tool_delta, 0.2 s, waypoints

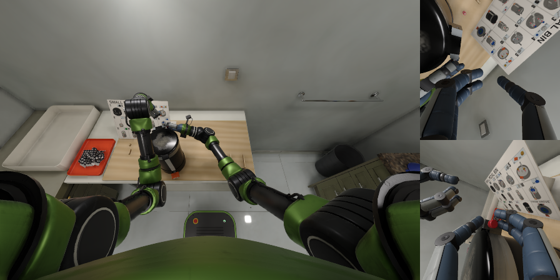R -243 637 497, -92 15 37, 30 87 40, 20, tips 0 -19 145, 12 16 145, -12 21 146. L -293 552 533, 6 88 47, -56 -36 75, 25, tips 0 21 146, 12 -20 147, -12 -20 147. Base. Head 0 58. Camera 1762, 0 85 53, 100 0 0

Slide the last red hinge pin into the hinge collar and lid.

R500500499500500500504t500499500i500505501m500501500 L500500501500500500501t500500500m500500500 B500499500
